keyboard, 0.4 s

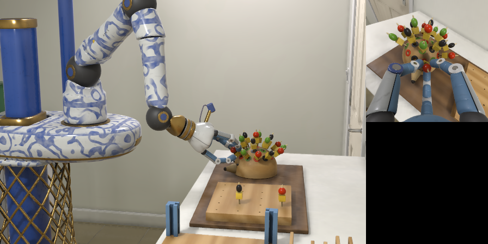R 145 413 1566, 85 46 26, 16 25 -96, 18, tips 0 -17 146, 14 7 147, -15 8 146. Base. Camera 503, 0 20 98, 100 1 0

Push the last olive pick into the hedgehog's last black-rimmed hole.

> a1 r1 z7 thumb 0 -2 0 index 3 1 0 middle -2 1 0
